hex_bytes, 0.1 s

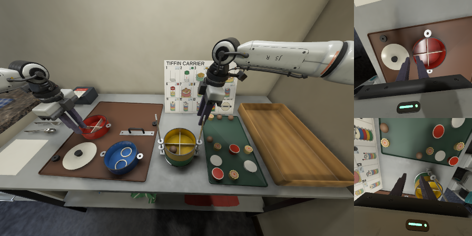R 103 357 357, -12 99 0, -3 -1 -100, 46. L -436 411 343, 0 100 0, 6 0 100, 22. Base. Head 0 45. Camera 503, 0 71 71, 100 0 0

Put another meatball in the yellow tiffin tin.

8B582687580C80B8EDA3C800800800800800800D40800800800800800
